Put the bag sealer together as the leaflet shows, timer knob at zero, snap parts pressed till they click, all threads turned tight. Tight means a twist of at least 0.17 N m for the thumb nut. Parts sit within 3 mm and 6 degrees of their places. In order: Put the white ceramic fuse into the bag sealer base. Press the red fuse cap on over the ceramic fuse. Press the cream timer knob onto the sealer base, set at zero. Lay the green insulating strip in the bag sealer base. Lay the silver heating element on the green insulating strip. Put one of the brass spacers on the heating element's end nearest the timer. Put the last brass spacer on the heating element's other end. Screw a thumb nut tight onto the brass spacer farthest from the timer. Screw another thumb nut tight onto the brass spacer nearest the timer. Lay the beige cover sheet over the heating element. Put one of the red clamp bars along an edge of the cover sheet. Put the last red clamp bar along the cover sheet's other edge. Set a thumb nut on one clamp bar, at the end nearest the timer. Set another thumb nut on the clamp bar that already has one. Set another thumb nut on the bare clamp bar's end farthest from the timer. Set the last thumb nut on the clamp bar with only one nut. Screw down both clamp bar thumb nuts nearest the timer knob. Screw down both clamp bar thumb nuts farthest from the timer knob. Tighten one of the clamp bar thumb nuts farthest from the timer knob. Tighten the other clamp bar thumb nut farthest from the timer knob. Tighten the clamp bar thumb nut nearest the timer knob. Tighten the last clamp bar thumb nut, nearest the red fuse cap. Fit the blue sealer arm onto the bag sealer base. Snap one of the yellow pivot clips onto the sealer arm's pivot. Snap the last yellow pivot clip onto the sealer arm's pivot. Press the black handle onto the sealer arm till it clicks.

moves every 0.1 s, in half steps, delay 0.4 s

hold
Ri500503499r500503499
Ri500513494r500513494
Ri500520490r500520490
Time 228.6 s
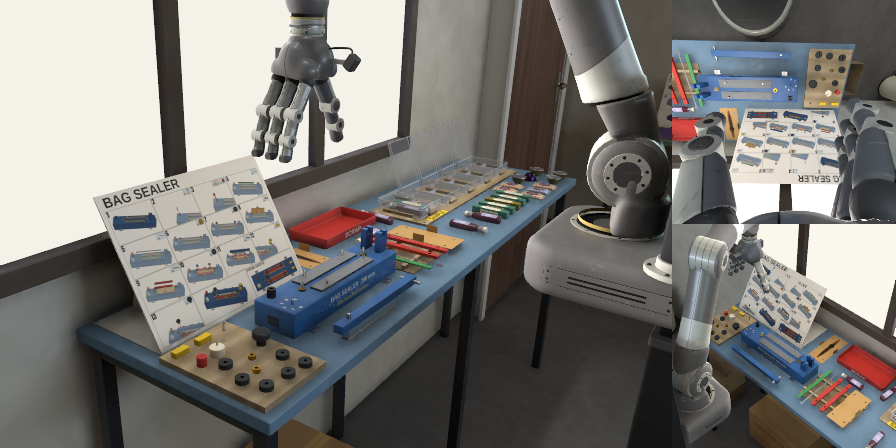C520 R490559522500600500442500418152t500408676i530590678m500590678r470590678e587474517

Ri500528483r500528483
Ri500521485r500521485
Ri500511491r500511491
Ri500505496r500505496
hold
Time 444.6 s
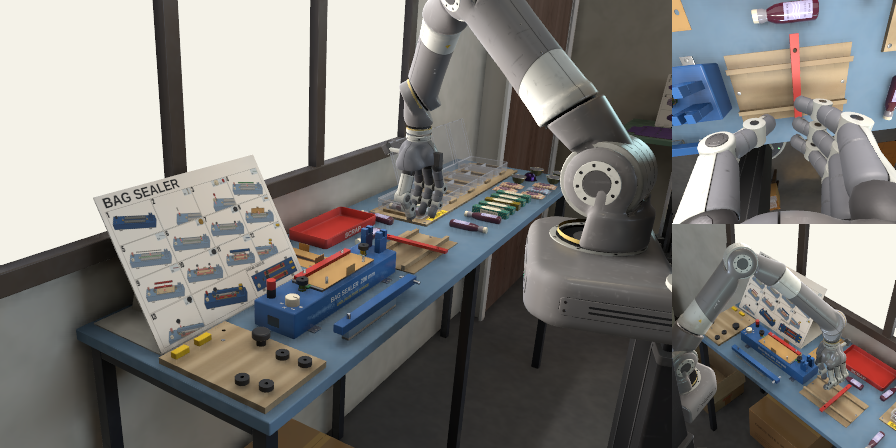C520 R556622618504600505561494579022t500476676i530522678m500522678r470521678e561495538

R499520498
hold
hold
hold
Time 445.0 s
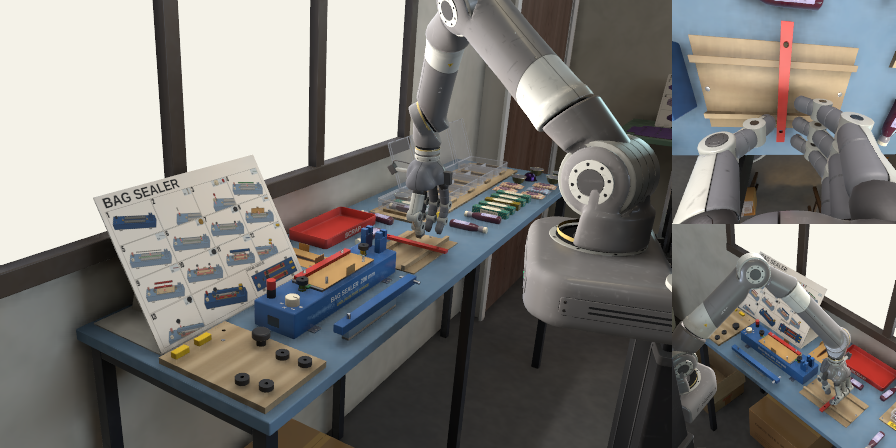C520 R559635621504600505554493584022t500476676i530522678m500522678r470521678e561500544

R500500500
hold
R500502500
R500512500
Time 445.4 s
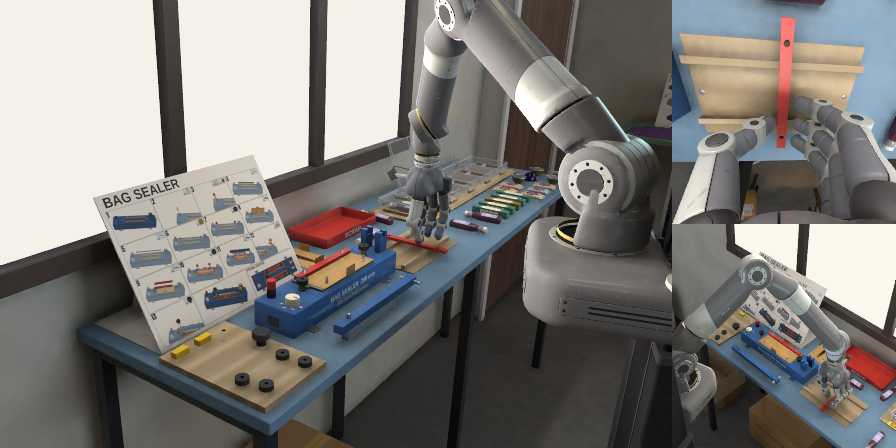C520 R559637621504600506555493583022t500476676i530522678m500522678r470521678e560501544

R499522503
R499528503
R500526500t500504500i500496500m500496500r500497500
R502516499t500505500i500495500m500495500r500496500
Rm500495500
Rt500505500i500495500m500495500r500496500
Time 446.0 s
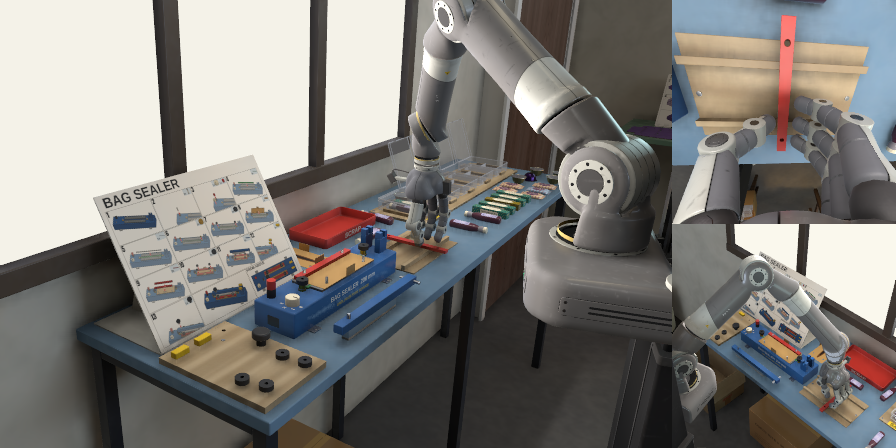C520 R559641622504600506555493583022t500476676i530522678m500522678r470521678e560504546

Rt500501500i500495500m500495500r500496500
Ri500499500m500499500r500501500
Rt500508497i500497498m500496498r500498499
Rt500516494i500494497m500493497r500494498
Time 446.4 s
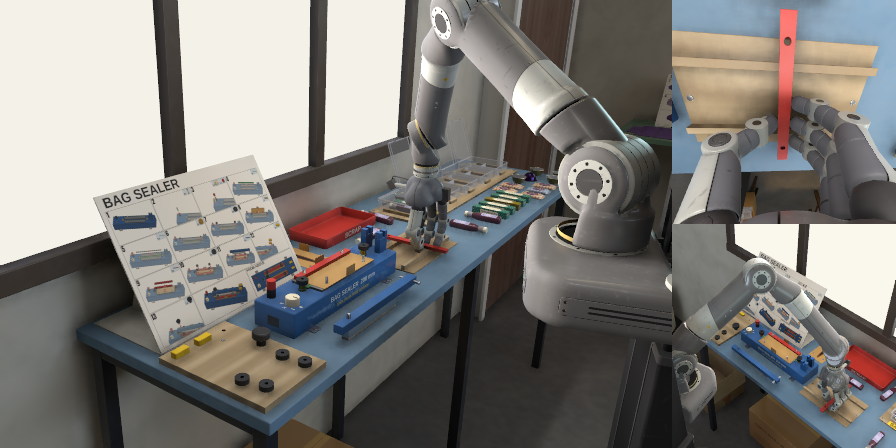C520 R559643622504600506555493583015t500480676i530518678m500518678r470518678e559505547

Rt500520491i500491496m500490496r500490496
R500496500
R500486500i500490497m500489496
R499474498
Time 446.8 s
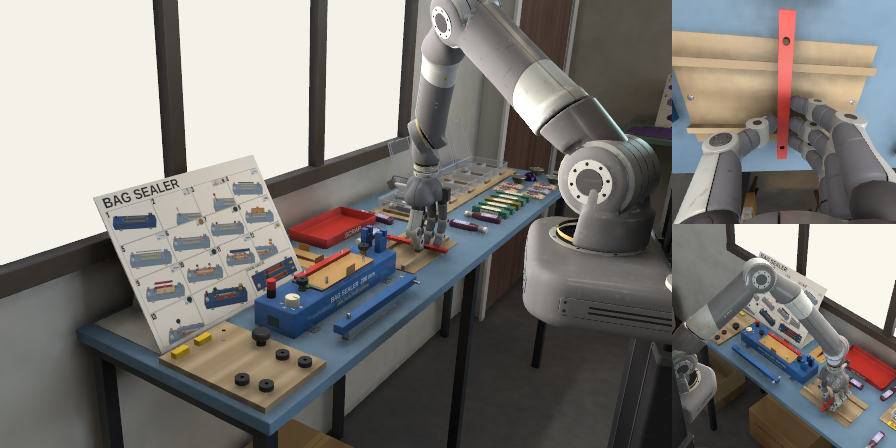C520 R559643622504600506555493583013t500480676i530516678m500516679r470518678e559505547

R500456496500498500500
R500442496
R498448497500498500500
R498466497
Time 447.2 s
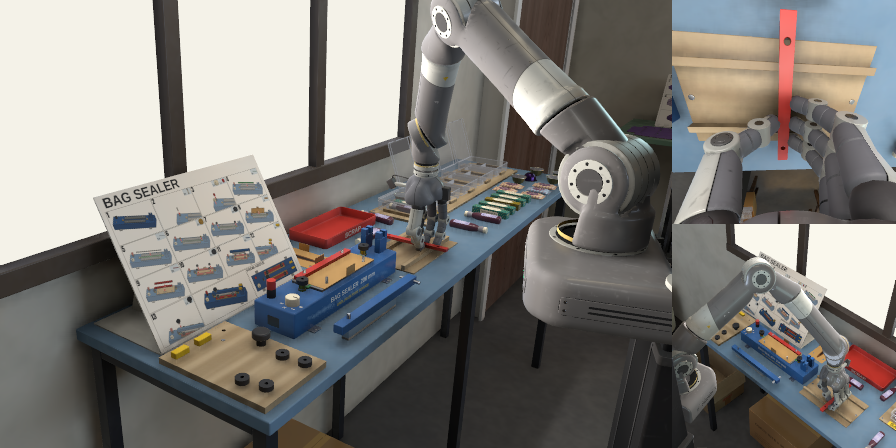C520 R559641622504600506555493583010t500482675i530516678m500516678r470517677e560503546

R499484498499498498500
R500494500
hold
hold
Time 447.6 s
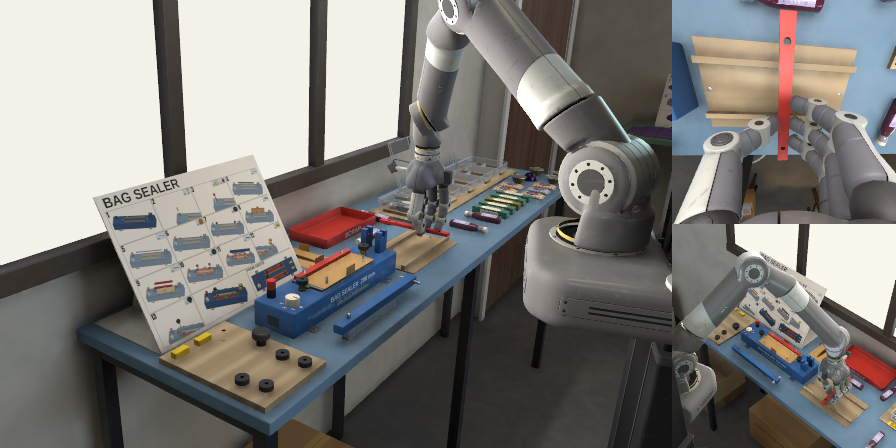C520 R559632621503600506554493584010t500482675i530516678m500516678r470517677e561498542

R501486497500498500500
R496472490500494500500
R489470467500482500500
R481476441500468500500
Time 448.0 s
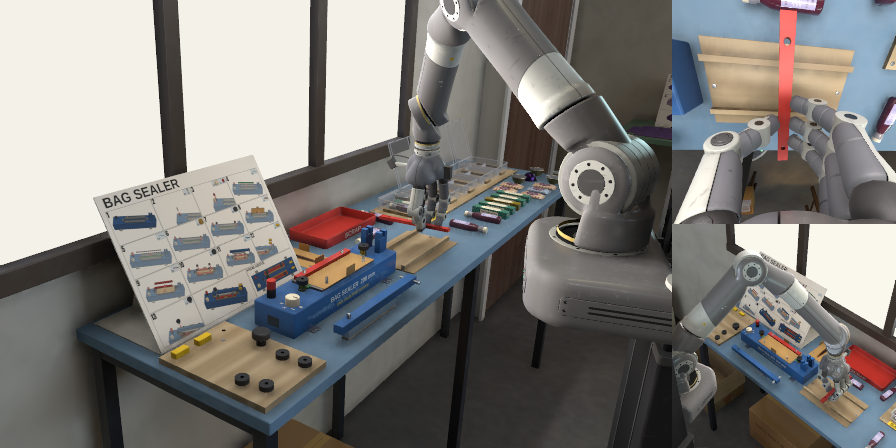C520 R559630621504600506553493585010t500482675i530516678m500516678r470517677e562497541

R475474419500452500500
R470470403498442501500
R466470394498438501500
R460472393500436500500
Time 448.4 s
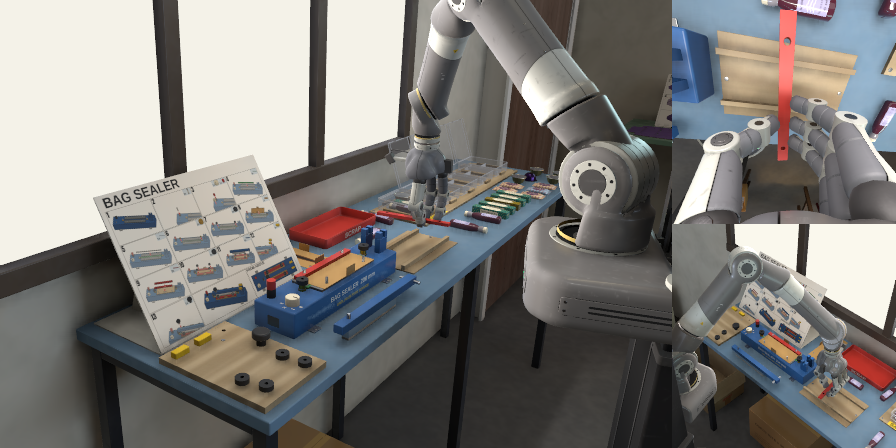C520 R557625615503600506544493590010t500482675i530516678m500516678r470517677e563493537

R447480398499436498500
R434492407497434499500
R420506418497434499500
R412516428497436499500
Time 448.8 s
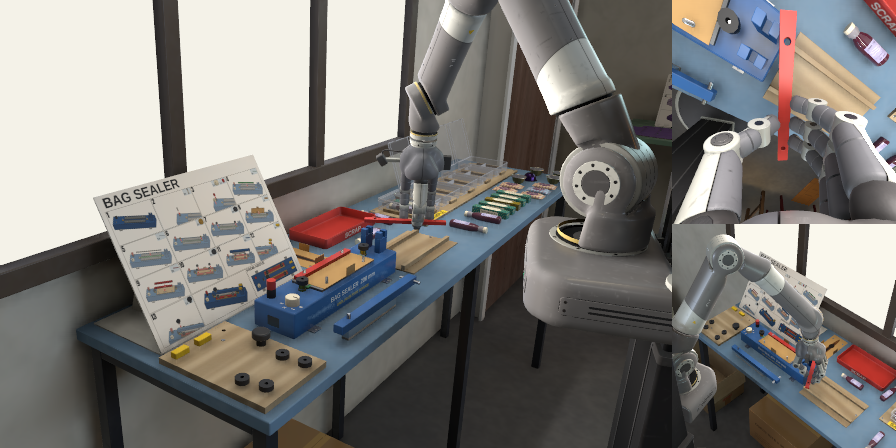C520 R549618591499600508495492600010t500482675i530516678m500516678r470517677e573479520

R408520433500438500500
R410520436500442500500
R425520446498452501500
R444522460498462501500
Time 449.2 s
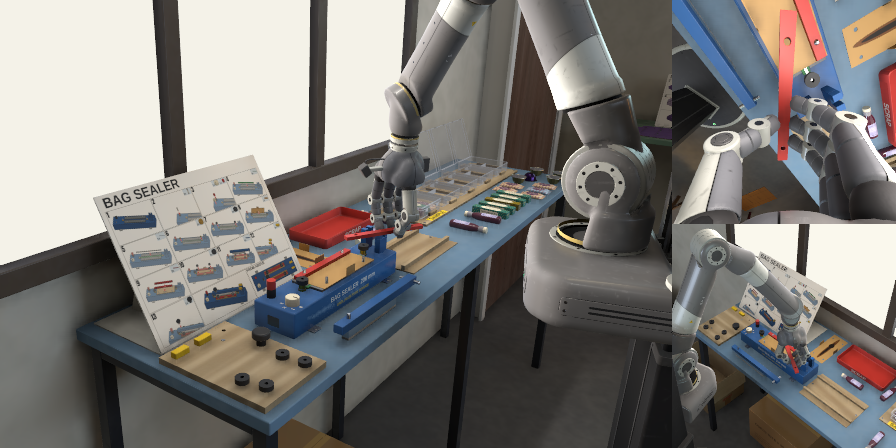C520 R535618574497600506452493588010t500482675i530516678m500516678r470517677e574476514

R470526479498478501500
R489526493i500489495r500491497
R500516500
R502506499
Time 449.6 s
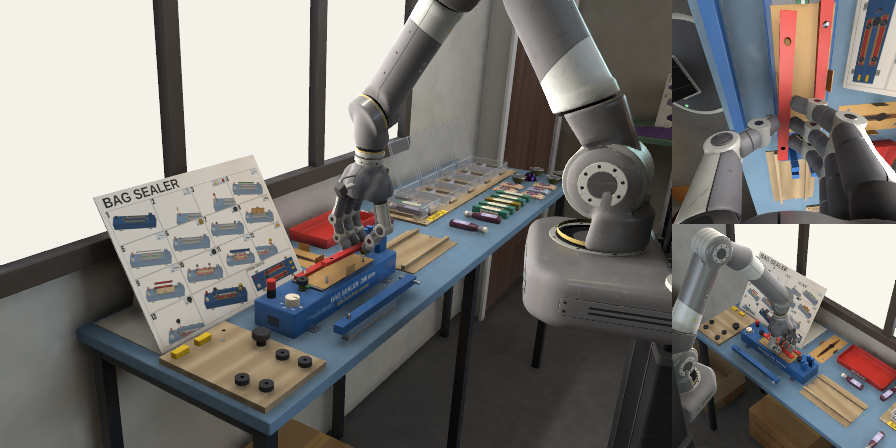C520 R517622561495600505421493561010t500482675i530516678m500516678r470517677e568479513

hold
R500500500
hold
hold
